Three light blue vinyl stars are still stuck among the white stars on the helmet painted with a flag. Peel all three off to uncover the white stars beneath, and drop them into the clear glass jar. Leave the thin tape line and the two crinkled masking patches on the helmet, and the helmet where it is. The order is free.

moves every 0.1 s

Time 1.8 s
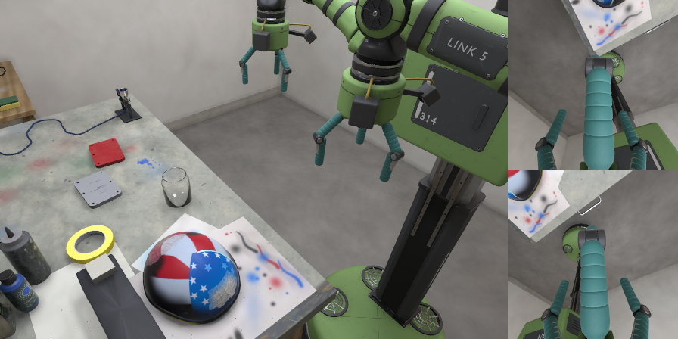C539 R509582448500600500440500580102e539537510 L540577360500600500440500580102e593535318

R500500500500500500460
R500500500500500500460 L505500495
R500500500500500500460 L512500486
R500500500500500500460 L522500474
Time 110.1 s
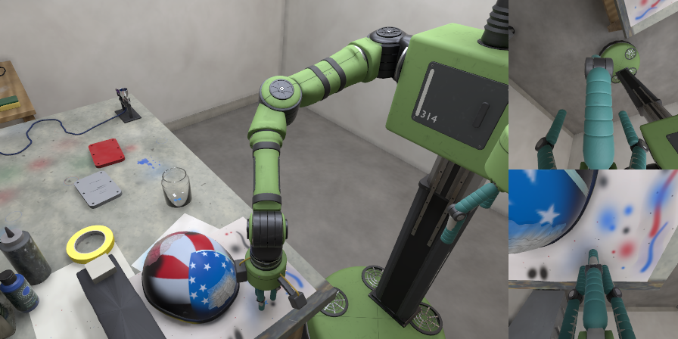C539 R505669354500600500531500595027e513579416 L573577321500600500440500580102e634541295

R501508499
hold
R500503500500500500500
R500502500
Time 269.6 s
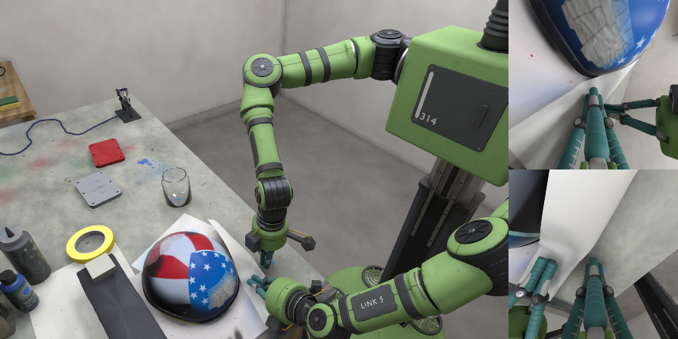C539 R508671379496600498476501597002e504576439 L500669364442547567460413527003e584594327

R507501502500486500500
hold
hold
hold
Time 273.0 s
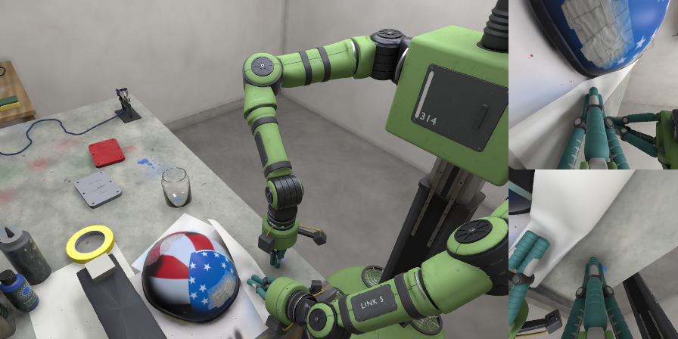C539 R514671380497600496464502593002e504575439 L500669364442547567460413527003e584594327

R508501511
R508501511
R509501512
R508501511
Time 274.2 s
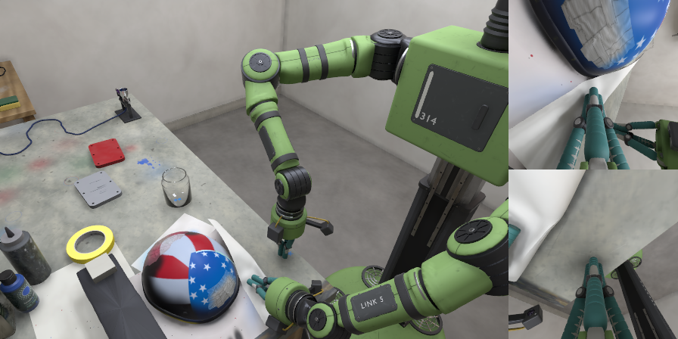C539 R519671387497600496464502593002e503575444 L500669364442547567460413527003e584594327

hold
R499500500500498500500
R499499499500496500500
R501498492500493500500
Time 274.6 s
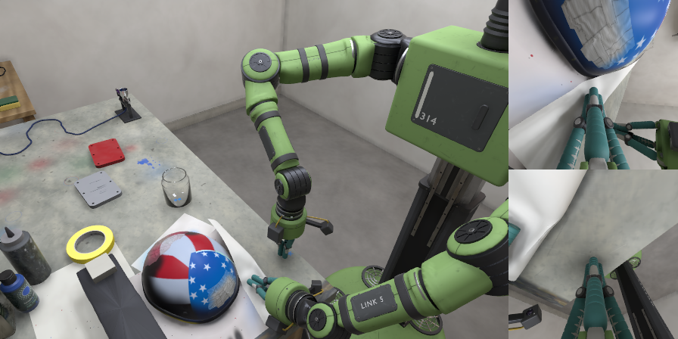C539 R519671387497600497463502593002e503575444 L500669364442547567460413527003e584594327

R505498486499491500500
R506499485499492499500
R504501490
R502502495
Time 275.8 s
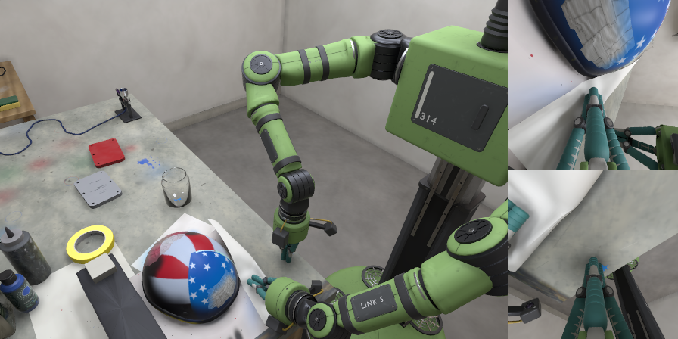C539 R521671384498600496454503589002e504575441 L500669364442547567460413527003e584594327

hold
hold
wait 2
R500501501
R500501502
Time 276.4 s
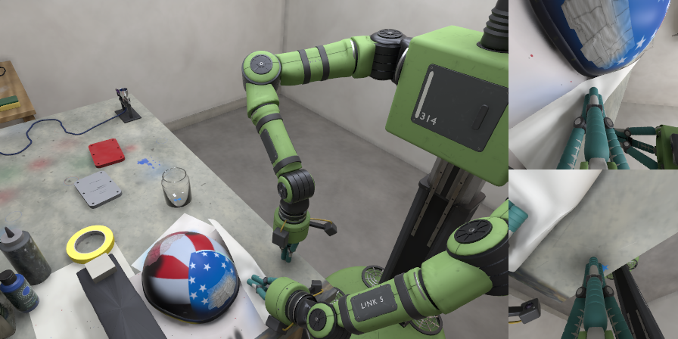C539 R521671384498600496454503589002e504575441 L500669364442547567460413527003e584594327

R501501504
R501501504
hold
R500501502
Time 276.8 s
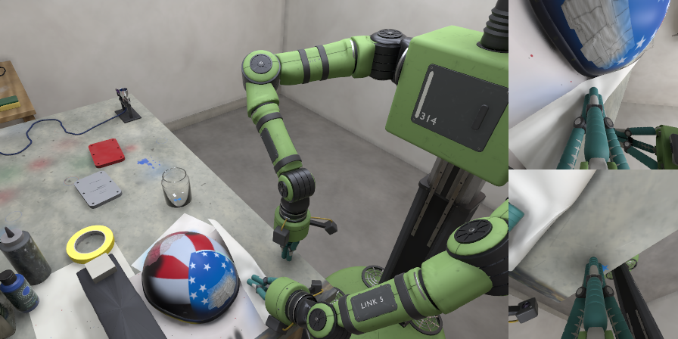C539 R521671385498600496454503589002e503575442 L500669364442547567460413527003e584594327

hold
hold
hold
hold
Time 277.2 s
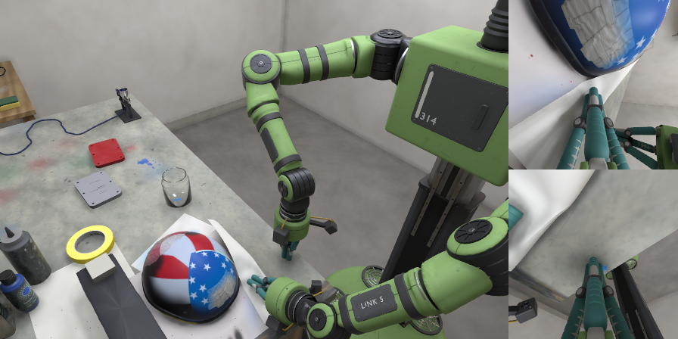C539 R521671385498600496454503589002e503575442 L500669364442547567460413527003e584594327

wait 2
R500501501
R500501502
R501501503
R501501504
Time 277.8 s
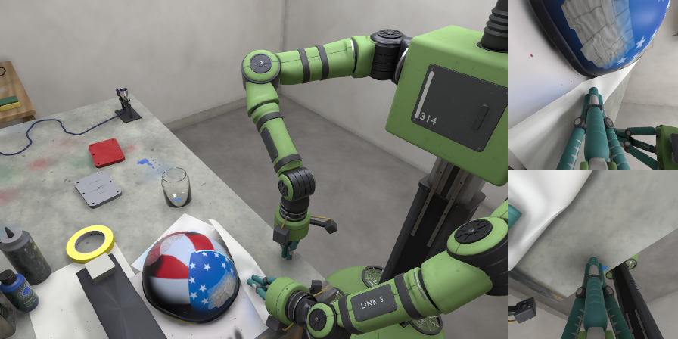C539 R521671385498600496454503589002e503575443 L500669364442547567460413527003e584594327

hold
hold
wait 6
R500501501
R500501502
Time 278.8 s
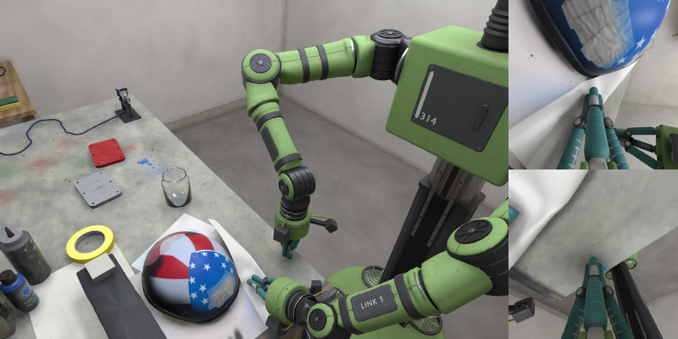C539 R522671386498600496454503589002e503575443 L500669364442547567460413527003e584594327

hold
R501501502
hold
hold
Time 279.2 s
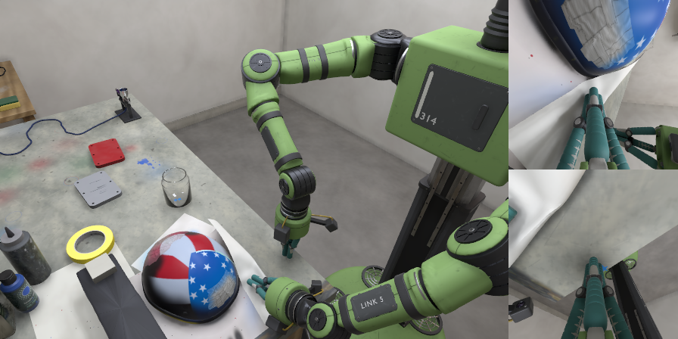C539 R522671387498600496454503589002e503575444 L500669364442547567460413527003e584594327

hold
hold
R501501501
hold
R501501502
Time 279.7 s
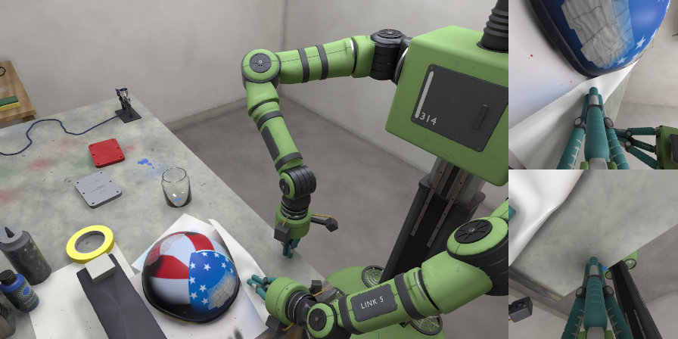C539 R522671387498600496454503589002e503575444 L500669364442547567460413527003e584594327

hold
hold
hold
hold
R501501501
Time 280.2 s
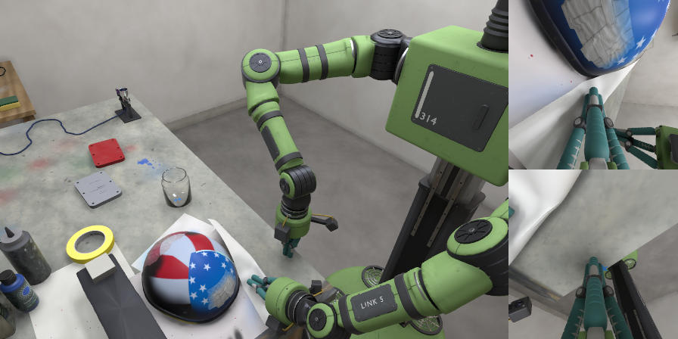C539 R522671387498600496454503589002e503575444 L500669364442547567460413527003e584594327

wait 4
R500501500
hold
hold
R499500499
R499496498
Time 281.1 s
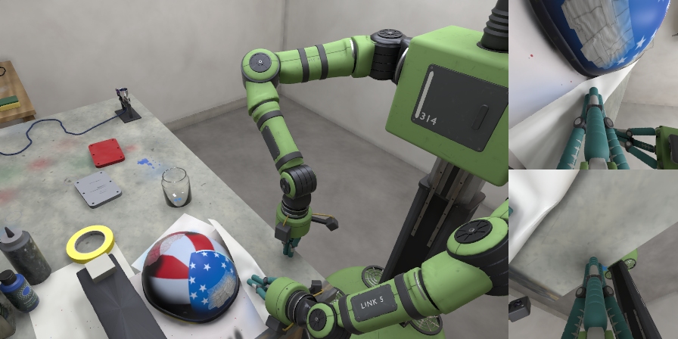C539 R522671388498600496454503589002e503575444 L500669364442547567460413527003e584594327

R498492498
R499489498496503499500
R499489499492507499500
R500488501487511498500
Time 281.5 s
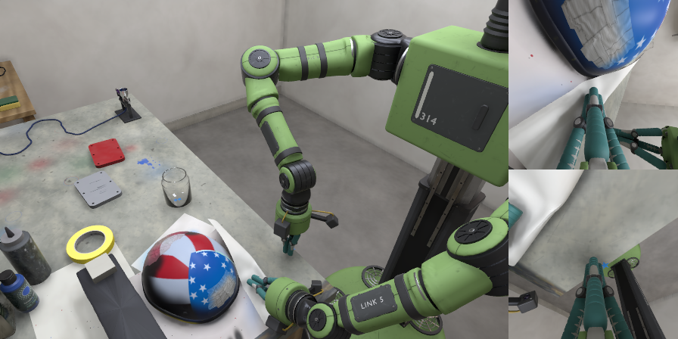C539 R522668387498600492458507590002e503574446 L500669364442547567460412527003e584594327

R500486502484514497512
R502485503482516497500
R503485504480517497500
R504486505480518497500
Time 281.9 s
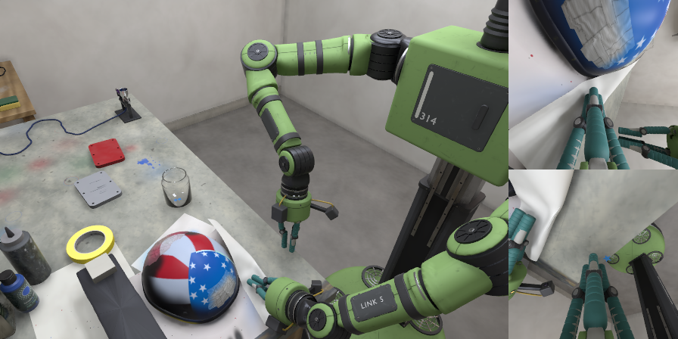C539 R523663388498596473473525593014e503574459 L500669364442547567460413527003e584594327

R505486507479518496500
R506488508479518496500
R507489509479518496500
R508491510480518497500
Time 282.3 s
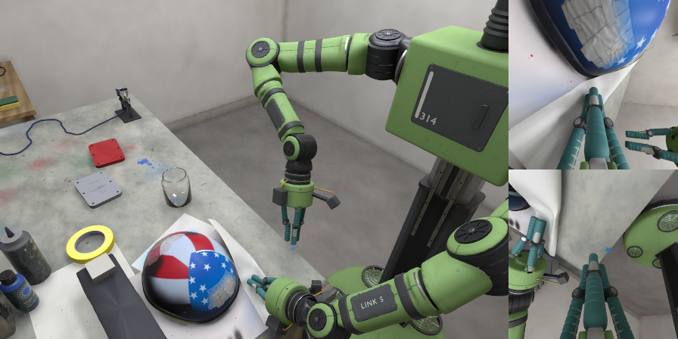C539 R525659390495589454492546589014e507578474 L500669364442547567460413527003e584594327

R508493511480517497500
R507496509484513498500
R505498507488510498500
R504499503491506498500
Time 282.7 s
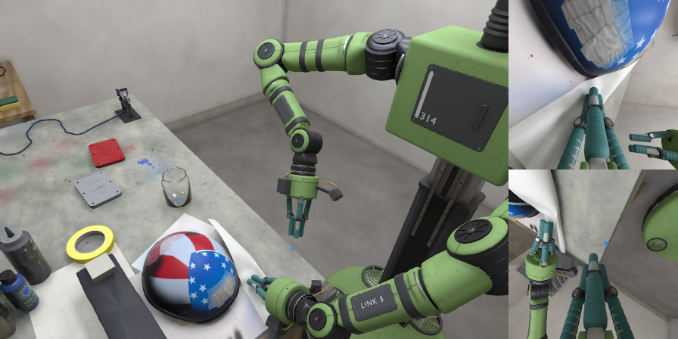C539 R527658393489580441506560580014e512582486 L500669364442547567460413527003e584594327

R504500502493505498500e513513516
R503500502494505499500e517519519
R504500502495505499500e523527522
R502500503495505499500e527529523
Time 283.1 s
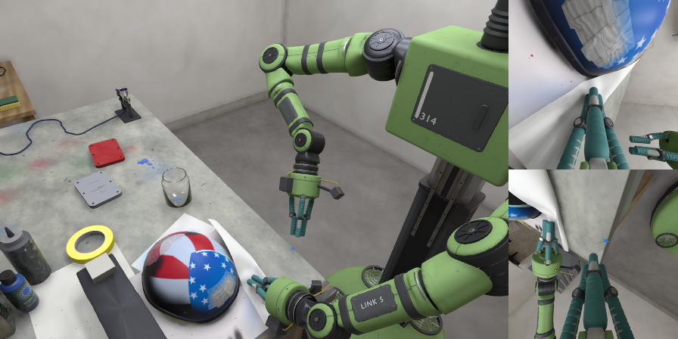C539 R528658393487576437511565576014e517587491 L500669364442547567460413527003e584594327

R502500503495505499500e530529524
R502501503494505499500e533529524
R501501505494505500500e536529523
R502502504494505500500e538529521
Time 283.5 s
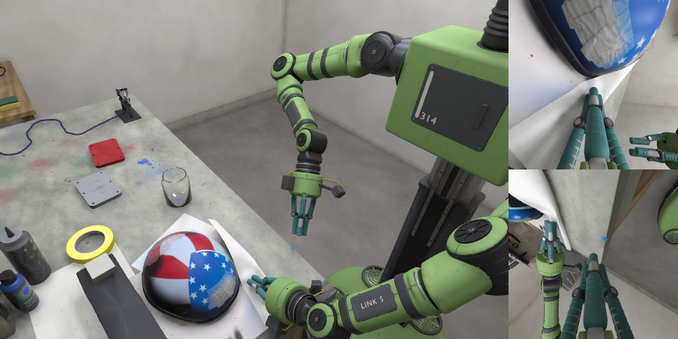C539 R529658394485573433515569571014e526596498 L500669364442547567460413527003e584594327

R501502505494506500500e539527520
R501502505494506499500e540526517
R501502505494506499500e540524515
R502502505493507499500e549527515
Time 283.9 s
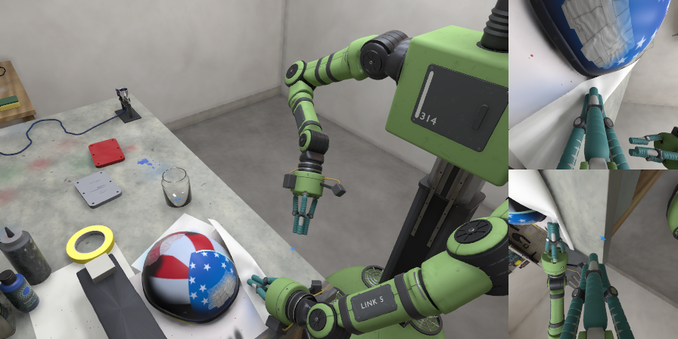C539 R530658395482568429519573566014e538603503 L500669364442547567460413527003e584594327

R503503506490510498500e566532515
R505505508486513498500e583534514
R506508510484516497500e594532510
R506510512482518498500e597526503
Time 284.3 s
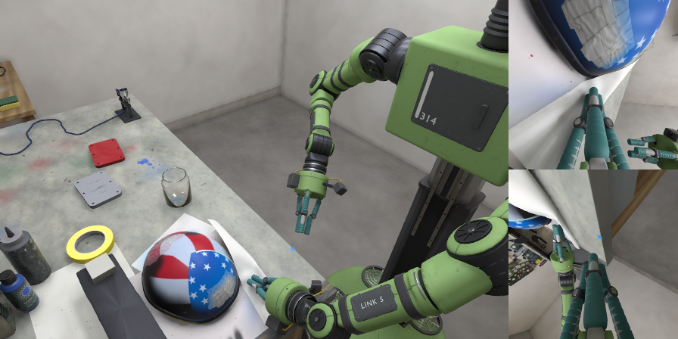C539 R531659397475558423529581552014e559613507 L500669364442547567460413527003e584594327

R506511511481519497500e593520496
R505512510481519497500e585514489
R505513508480519497500e573511484
R504513506480518497500e561508482
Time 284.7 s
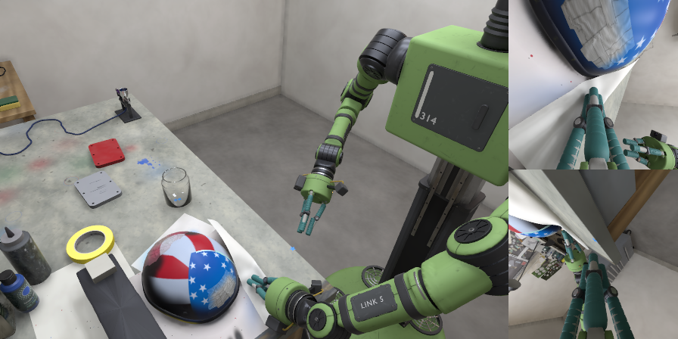C539 R533663400461543418539588528014e585618506 L500669364442547567460412527003e584594327

R504514505480518497500
R503514503480519497500
R502515502480519497500
R501515501481518497500e511511484
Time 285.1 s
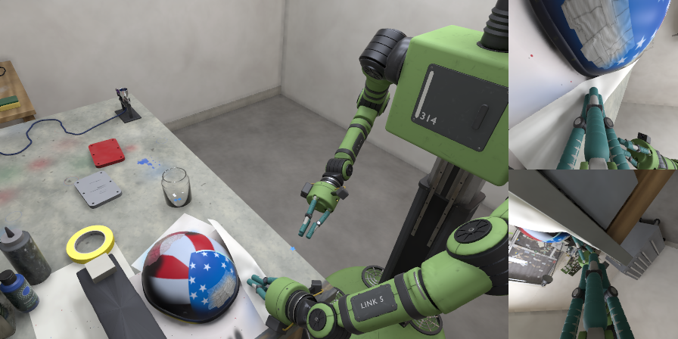C539 R534667400449529419544590504014e597621500 L500669364442547567460413527003e584594327

R500513499482516497500e503511486
R499512499485514498500
R498509499488511498500
R499507499491508499500
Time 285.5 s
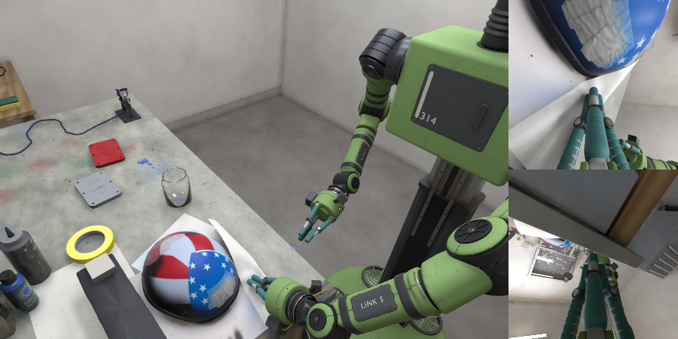C539 R534671400436516425545587480014e598624496 L500669364442547567460413527003e584594327

hold
hold
hold
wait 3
R496501496
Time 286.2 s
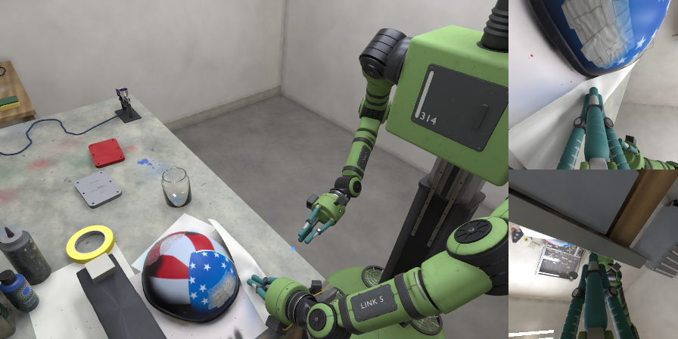C539 R534671400434513426545586475014e598625494 L500669364442547567460413527003e584594327

R494501492
R491501489
R490501488
R491502489
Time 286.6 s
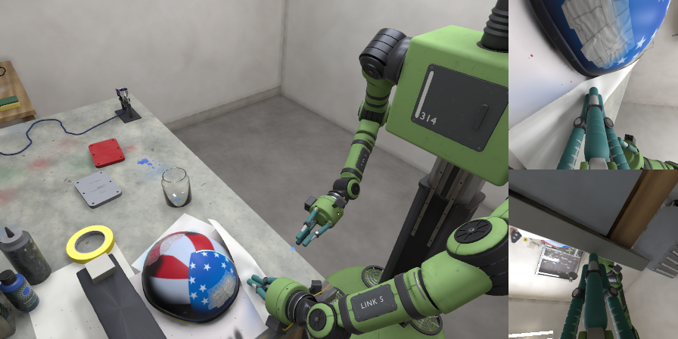C539 R532672397434513426545586475014e597627492 L500669364442547567460413527003e584594327

R493502491
R495501493
R497501495
R497500497
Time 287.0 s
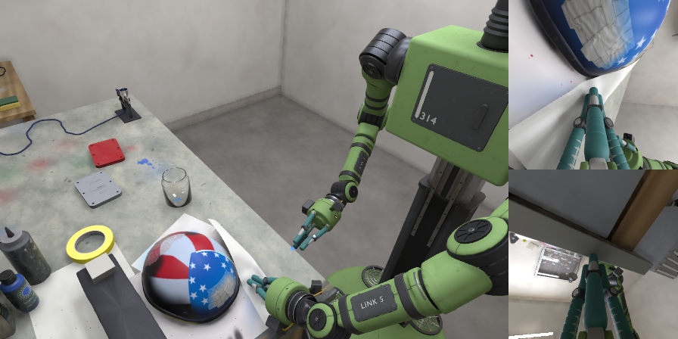C539 R530672395434513426545586475014e597629490 L500669364442547567460413527003e584594327

hold
hold
hold
R500500500
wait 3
R499500499
R498500498
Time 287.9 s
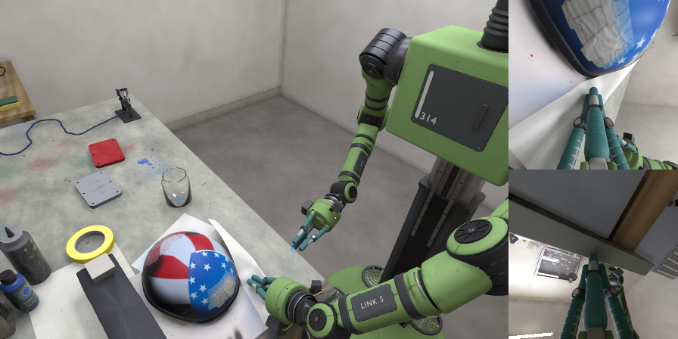C539 R529672395434513426545586476014e596629489 L500669364442547567460413527003e584594327

hold
R498501498
R498501498
hold
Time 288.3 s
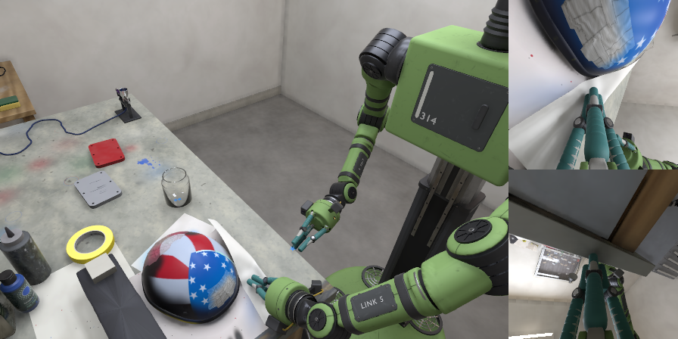C539 R529672394434513426545586475014e596629489 L500669364442547567460413527003e584594327

hold
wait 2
R499500499
hold
hold
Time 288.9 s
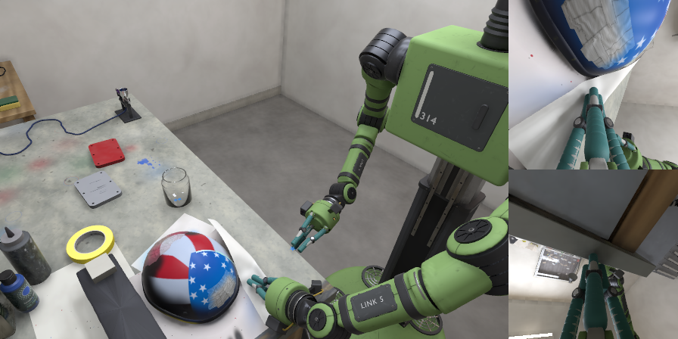C539 R528672393434513426545586476014e596630488 L500669364442547567460413527003e584594327

hold
hold
R499500500
R498500499
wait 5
R498500499500500500486
hold
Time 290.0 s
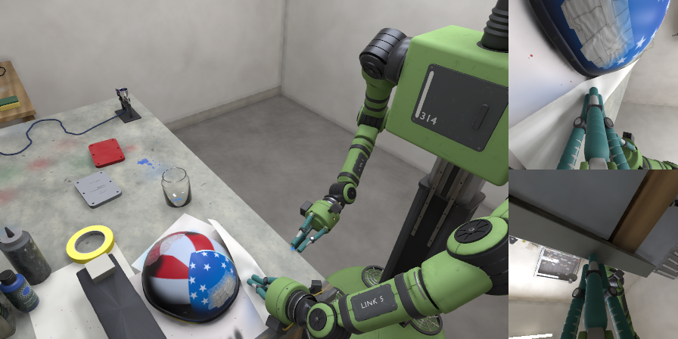C539 R528672394434514426545586476007e596630488 L500669364442547567460413527003e584594327

hold
hold
hold
hold
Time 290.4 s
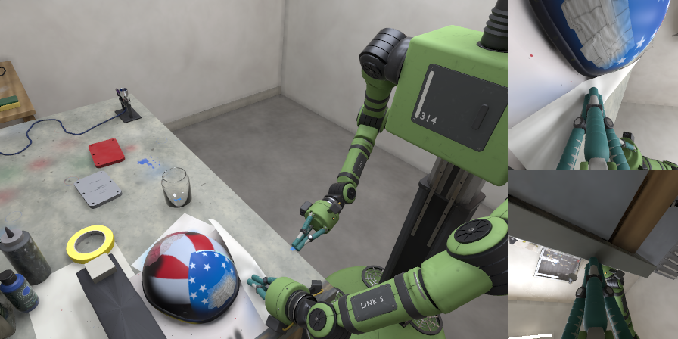C539 R528672393434514426545586476002e596630488 L500669364442547567460413527003e584594327

hold
hold
hold
hold
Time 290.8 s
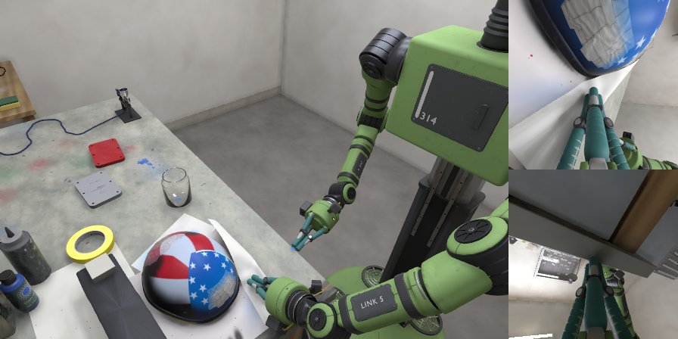C539 R528672393434514426545586476002e596630488 L500669364442547567460413527003e584594327

hold
hold
hold
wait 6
R499499500
